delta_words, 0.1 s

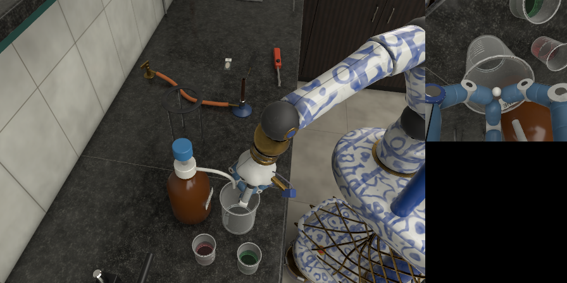R 56 688 402, -23 97 -5, -95 -24 -22, 9, tips 0 -13 131, 13 7 132, -10 2 130. Camera 828, -2 77 64, 100 3 0

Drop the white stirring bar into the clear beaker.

R right 1 up 8 away 1 open 5t500497500i502501500m497502500
